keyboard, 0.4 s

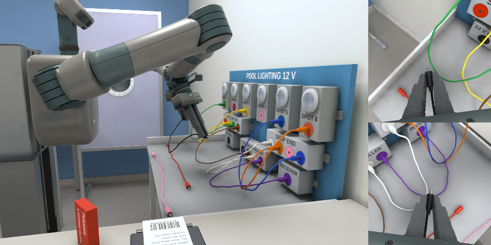R 70 212 926, 41 87 -27, -60 4 -80, 13. L 6 214 1318, 25 87 43, 86 0 -50, 14. Base. Camera 388, 0 18 98, 100 0 0

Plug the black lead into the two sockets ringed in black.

R> d12 r25 w61 q16 l1 x13 L> d33 r13 s5 e16 x13
